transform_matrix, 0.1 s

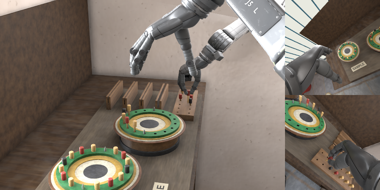R 374 -254 120, 3 0 -100, 99 12 3, 6, tips 16 34 125, 23 55 125, 6 54 126, -9 40 62, -21 40 56. L 412 318 395, 0 0 -100, -100 5 0, 96, tips 15 12 123, 21 -106 124, 4 -106 125, -13 -107 122, -28 -104 102. Base. Camera 347 998 620, 15 -91 -39, -99 -16 0
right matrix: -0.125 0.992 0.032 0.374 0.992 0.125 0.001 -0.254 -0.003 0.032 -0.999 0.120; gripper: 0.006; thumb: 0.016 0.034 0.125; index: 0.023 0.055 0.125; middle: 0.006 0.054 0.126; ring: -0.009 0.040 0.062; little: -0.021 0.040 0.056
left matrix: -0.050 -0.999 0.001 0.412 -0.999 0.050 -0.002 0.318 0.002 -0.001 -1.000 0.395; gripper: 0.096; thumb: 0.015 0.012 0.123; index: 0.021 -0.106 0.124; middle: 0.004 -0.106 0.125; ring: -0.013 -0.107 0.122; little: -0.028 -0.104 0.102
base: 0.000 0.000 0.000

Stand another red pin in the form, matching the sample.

right matrix: -0.126 0.992 0.029 0.409 0.992 0.126 0.001 -0.224 -0.003 0.029 -1.000 0.146; gripper: 0.000; thumb: 0.015 0.039 0.123; index: 0.023 0.053 0.125; middle: 0.006 0.052 0.125; ring: -0.010 0.041 0.061; little: -0.021 0.040 0.055
left matrix: -0.050 -0.999 -0.001 0.412 -0.999 0.050 -0.003 0.318 0.003 0.001 -1.000 0.395
